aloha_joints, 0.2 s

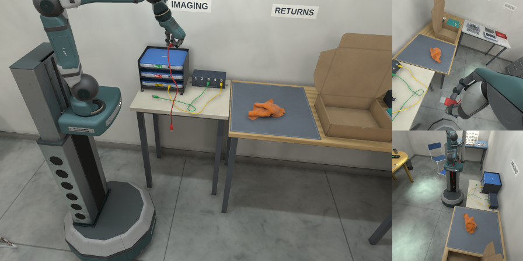R joints -20 -13 105 66 45, 417 164 1269, -24 37 -90, 89 -28 -35, 6, tips 15 21 125, 21 44 118, 5 40 64. Torso joints 648. Base. Camera 628 -952 1740, -7 77 -64, 99 11 2
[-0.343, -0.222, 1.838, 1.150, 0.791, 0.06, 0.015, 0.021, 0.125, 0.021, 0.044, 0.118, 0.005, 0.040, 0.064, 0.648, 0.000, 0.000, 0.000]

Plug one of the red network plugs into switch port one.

[-0.342, -0.222, 1.837, 1.151, 0.790, 0.00, 0.019, 0.042, 0.121, 0.018, 0.031, 0.110, 0.006, 0.041, 0.064, 0.648, 0.000, 0.000, 0.000]
